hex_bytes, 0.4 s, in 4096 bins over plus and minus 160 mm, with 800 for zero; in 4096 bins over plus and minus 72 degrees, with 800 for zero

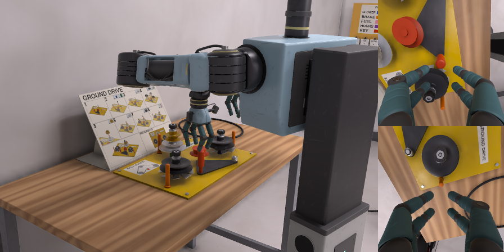R 211 441 1590, 0 100 0, -62 0 78, 25, tips 19 -21 131, 19 21 131, -19 21 131, -19 -21 131. L 40 478 1309, 0 100 -1, 65 0 -76, 42, tips 18 29 131, 19 -29 131, -19 -29 131, -19 29 131. Base. Camera 608, 1 30 95, 100 -2 0

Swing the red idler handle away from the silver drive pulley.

800800800800800800C5F80080080080080080080080080080080080080A7FB8FD8088088019F3800800800800800800800800800800800800800800800
